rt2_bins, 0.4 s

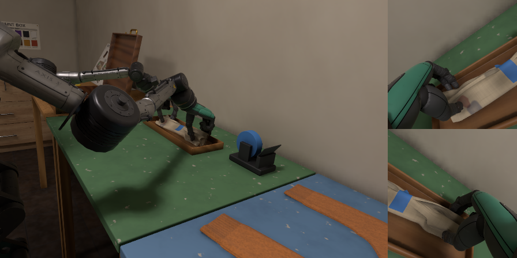R 678 -58 813, 10 6 -99, 99 0 10, 30, tips 15 24 124, 24 68 126, 6 69 125, -10 40 64, -21 39 58. L 680 160 813, 11 -7 -99, -99 -2 -11, 28, tips 15 -24 125, 24 -66 125, 6 -67 125, -10 -40 62, -22 -39 56. Base. Camera 145 -754 1120, 56 77 -31, 82 -57 8

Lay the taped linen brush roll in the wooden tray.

0 125 125 159 128 128 128 164 128 128 128 128 127 129 128 128 128 128 128 129 128 128 129 125 131 158 128 128 128 164 128 128 128 128 128 128 128 128 128 128 128 130 128 129 130 128 128 128
